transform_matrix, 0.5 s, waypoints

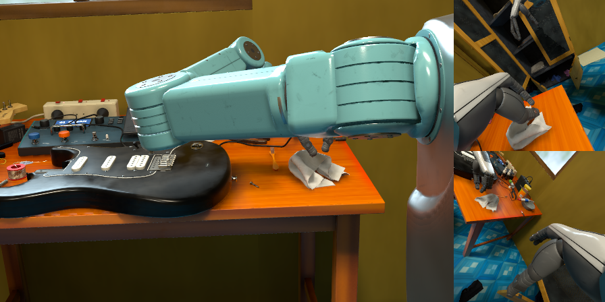R 520 -120 200, 0 0 -100, 91 42 0, 96, tips 15 -12 123, 21 106 124, 4 106 125. L 569 225 88, -6 -21 -98, -30 93 -18, 2, tips 15 -34 124, 16 -59 125, 6 -44 75. Camera -482 396 453, 94 0 -33, -1 -100 -4
right matrix: -0.424 0.906 0.004 0.520 0.906 0.424 -0.002 -0.120 -0.003 0.002 -1.000 0.200; gripper: 0.096; thumb: 0.015 -0.012 0.123; index: 0.021 0.106 0.124; middle: 0.004 0.106 0.125
left matrix: -0.951 -0.304 -0.060 0.569 -0.286 0.935 -0.210 0.225 0.120 -0.183 -0.976 0.088; gripper: 0.002; thumb: 0.015 -0.034 0.124; index: 0.016 -0.059 0.125; middle: 0.006 -0.044 0.075

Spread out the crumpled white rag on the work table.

right matrix: -0.424 0.905 0.003 0.520 0.905 0.424 -0.001 -0.120 -0.003 0.002 -1.000 0.200
left matrix: -0.985 -0.171 -0.025 0.586 -0.170 0.984 -0.057 0.207 0.034 -0.052 -0.998 0.095; index: 0.016 -0.060 0.125
